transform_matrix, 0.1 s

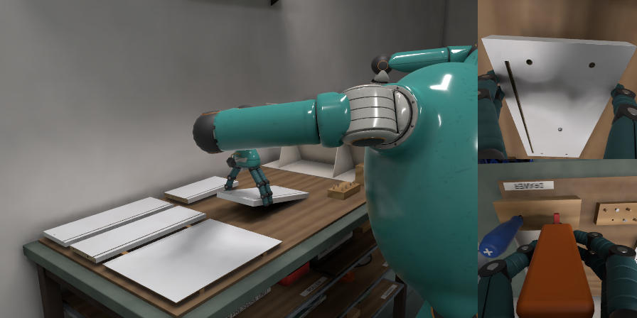R 406 -400 197, 10 1 -99, -13 99 0, 35, tips 0 -27 145, 12 26 146, -12 26 146. L 504 128 68, 0 1 -100, 99 11 0, 126, tips 0 78 144, 12 -78 145, -12 -77 145. Base. Camera -387 979 480, 71 -66 -24, -68 -73 -3
right matrix: -0.986 -0.129 0.102 0.406 -0.129 0.992 0.010 -0.400 -0.103 -0.003 -0.995 0.197; gripper: 0.035; thumb: 0.000 -0.027 0.145; index: 0.012 0.026 0.146; middle: -0.012 0.026 0.146
left matrix: -0.114 0.993 -0.004 0.504 0.993 0.114 0.007 0.128 0.007 -0.003 -1.000 0.068; gripper: 0.126; thumb: 0.000 0.078 0.144; index: 0.012 -0.078 0.145; middle: -0.012 -0.077 0.145
base: 0.000 0.000 0.000

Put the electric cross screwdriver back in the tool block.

right matrix: -0.986 -0.129 0.104 0.406 -0.129 0.992 0.011 -0.400 -0.104 -0.003 -0.995 0.174; gripper: 0.020; thumb: 0.000 0.006 0.132; index: 0.012 -0.002 0.136; middle: -0.012 -0.002 0.135
left matrix: -0.115 0.993 -0.005 0.504 0.993 0.115 0.006 0.128 0.007 -0.004 -1.000 0.068; gripper: 0.123; thumb: 0.000 0.063 0.148; index: 0.012 -0.067 0.149; middle: -0.012 -0.066 0.149
